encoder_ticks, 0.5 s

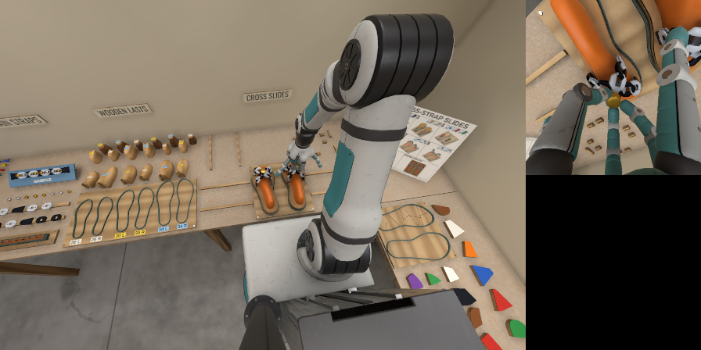R joints 6 22 130 0 28 -11, 451 -44 124, 0 0 -100, 100 8 0, 20, tips 0 -18 147, 100 -32 140, 11 15 147, -10 15 147, -98 -32 141. Torso joints 773. Base. Camera 7 177 862, 49 -7 -87, -15 -99 0
2121,2295,3527,2046,2370,1923,20,0,-18,147,100,-32,140,11,15,147,-10,15,147,-98,-32,141,773,0,0,2048

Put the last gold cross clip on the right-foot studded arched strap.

2120,2309,3528,2044,2352,1930,5,0,-12,145,104,-34,136,8,11,144,-7,10,145,-98,-32,141,773,0,0,2048
